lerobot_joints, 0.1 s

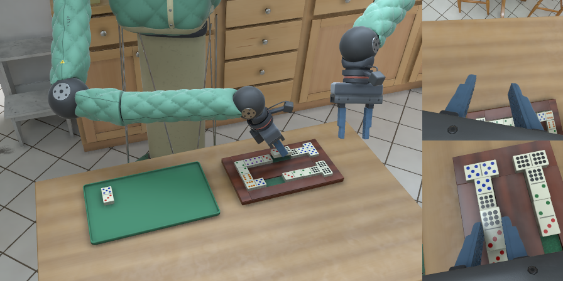R joints 56 -1 -84 92 -117 66 -24, 532 417 912, -12 50 -86, 93 36 9, 27. L joints 91 88 -99 120 -117 56 43, 683 564 1105, 54 2 -84, 5 -100 0, 47. Torso joints 809. Camera 1547 276 1809, -76 -5 -65, -7 100 1
{"right_j1.pos": 55.7, "right_j2.pos": -1.5, "right_j3.pos": -84.4, "right_j4.pos": 92.5, "right_j5.pos": -117.4, "right_j6.pos": 66.2, "right_j7.pos": -23.9, "right_grip.pos": 24, "left_j1.pos": 90.7, "left_j2.pos": 88.5, "left_j3.pos": -99.2, "left_j4.pos": 120.2, "left_j5.pos": -116.6, "left_j6.pos": 56.4, "left_j7.pos": 42.8, "left_grip.pos": 42, "t1.pos": 809.2}

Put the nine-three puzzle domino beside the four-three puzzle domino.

{"right_j1.pos": 55.5, "right_j2.pos": -1.5, "right_j3.pos": -84.4, "right_j4.pos": 92.2, "right_j5.pos": -117.0, "right_j6.pos": 66.2, "right_j7.pos": -24.2, "right_grip.pos": 17, "left_j1.pos": 90.7, "left_j2.pos": 88.5, "left_j3.pos": -99.2, "left_j4.pos": 120.2, "left_j5.pos": -116.6, "left_j6.pos": 56.4, "left_j7.pos": 42.9, "left_grip.pos": 42, "t1.pos": 809.2}
